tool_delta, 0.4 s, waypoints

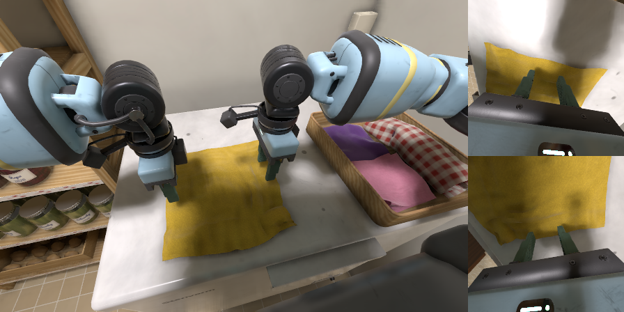R 74 338 275, -1 100 0, -22 0 97, 46. L -130 339 222, 0 100 0, -24 0 97, 45. Base. Camera 390, 0 74 67, 100 0 0

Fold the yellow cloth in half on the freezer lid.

R499497539500499503500 L500503538501500502500 B500500500
